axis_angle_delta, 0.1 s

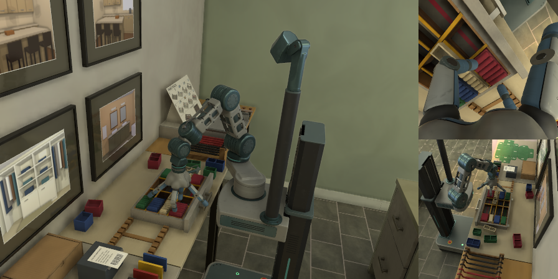R 340 151 873, -1 0 -100, -10 100 0, 66, tips 0 -42 158, 124 0 138, 0 43 158, -124 0 138. Base. Camera -83 1344 1749, 22 -88 -41, -96 -28 7

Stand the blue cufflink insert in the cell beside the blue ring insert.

position: 1.5 0.8 0.0; rotation: -0.12 0.03 0.99 9.1; gripper: 4.3; thumb: 0.0 1.3 0.0; index: 0.0 0.0 0.0; middle: 0.0 -1.3 0.0; ring: 0.0 0.0 0.0
base: 0.0 0.0 0.0
